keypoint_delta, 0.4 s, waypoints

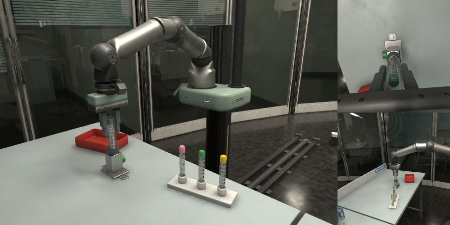R -187 277 729, -1 100 0, -71 0 -70, 31. Camera 425, -1 29 96, 100 3 0

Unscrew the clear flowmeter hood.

R499500500462500506542500494
